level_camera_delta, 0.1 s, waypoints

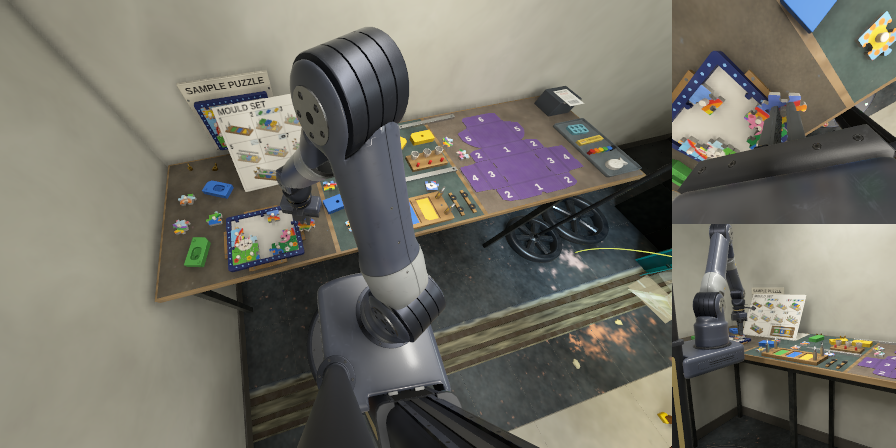R -100 654 356, 1 100 0, 99 -1 -15, 10. Base. Camera 732, 0 88 47, 100 0 0

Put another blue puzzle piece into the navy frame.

R470500510500533500496 B500500500
